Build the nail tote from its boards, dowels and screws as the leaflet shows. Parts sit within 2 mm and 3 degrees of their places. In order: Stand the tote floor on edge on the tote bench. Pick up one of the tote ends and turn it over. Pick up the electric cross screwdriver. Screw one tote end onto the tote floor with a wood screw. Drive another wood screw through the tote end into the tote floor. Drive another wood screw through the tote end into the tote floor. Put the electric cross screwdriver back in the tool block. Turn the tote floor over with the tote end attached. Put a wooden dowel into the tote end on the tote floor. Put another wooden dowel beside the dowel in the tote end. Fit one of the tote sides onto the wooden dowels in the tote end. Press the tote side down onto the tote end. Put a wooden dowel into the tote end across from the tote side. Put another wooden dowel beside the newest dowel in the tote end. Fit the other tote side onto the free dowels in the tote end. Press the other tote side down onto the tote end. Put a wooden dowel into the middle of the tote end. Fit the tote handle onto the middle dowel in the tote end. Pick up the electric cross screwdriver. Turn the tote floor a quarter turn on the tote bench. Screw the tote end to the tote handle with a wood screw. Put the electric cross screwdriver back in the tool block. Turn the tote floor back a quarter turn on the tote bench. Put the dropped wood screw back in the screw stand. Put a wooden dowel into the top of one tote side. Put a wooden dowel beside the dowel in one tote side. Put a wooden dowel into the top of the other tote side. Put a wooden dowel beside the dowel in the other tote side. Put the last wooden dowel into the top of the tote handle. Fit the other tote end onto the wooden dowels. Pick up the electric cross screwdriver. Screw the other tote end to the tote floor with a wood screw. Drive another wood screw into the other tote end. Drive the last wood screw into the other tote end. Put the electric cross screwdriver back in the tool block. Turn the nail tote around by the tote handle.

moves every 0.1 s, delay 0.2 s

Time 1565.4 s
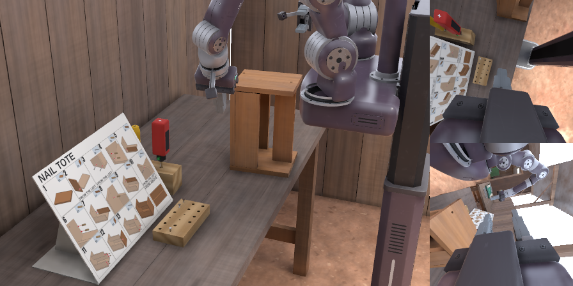C525 R562609710471500404500400500045e588551730 L502640601512591541596500472000e531528584

R501476499e500477500 L500476500e500477500
R501476499e500477500 L501476500e500477500
R501476499e500477500 L501476499e500477500
R501477499e500478500 L501477499e499477500
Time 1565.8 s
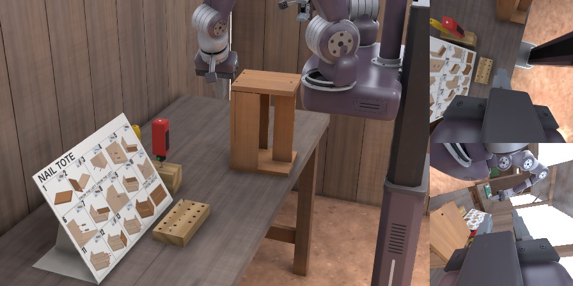C525 R562600710471500404500400500045e588541730 L502630602512591541596500472000e531518584

R500476499e500477500 L500477499e500477500
R500477499e500478500 L501478499e500478500
R501478499e500479501 L501478499e500478500
R501479500e500480502 L501479499e498479500
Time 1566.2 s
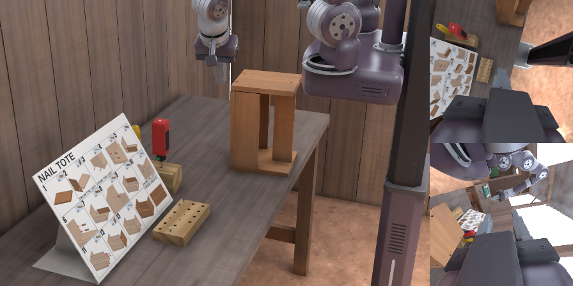C525 R562590710471500404500400500045e588531729 L502621601512591541596500472000e531508584

R501482500e500481503 L500482500e496480499
R501487499e499486503 L500487500e495484499
R501491499e500491501 L501491499e498490500
R500496499
